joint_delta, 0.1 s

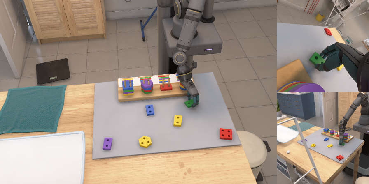R joints -11 37 -28 115 100 32 -117, 508 -45 780, 0 0 -100, 95 32 1, 30, tips 13 18 105, 18 60 106, 3 61 105. Torso joints 493. Base. Camera 1454 -321 1813, -71 2 -70, 8 100 -5

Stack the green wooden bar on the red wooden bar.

R502509504498513501488486t501506499i500497499m500499499 B500500500
